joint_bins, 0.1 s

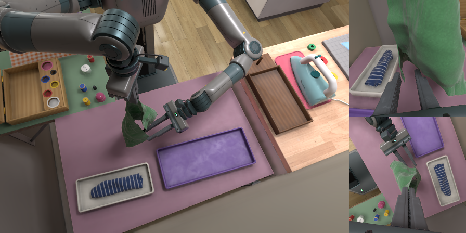R joints 124 28 -95 83 -61 103 3, 604 -150 443, 0 0 -100, 82 -58 0, 2. L joints 68 26 -79 96 -81 32 148, 631 -132 139, 10 -90 -43, -99 -11 0, 30. Torso joints 679. Base. Camera 896 -167 1019, -32 18 -93, 35 94 6

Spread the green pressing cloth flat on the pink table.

128 128 128 128 128 128 128 5 128 128 128 128 128 128 128 60 128 128 128 128
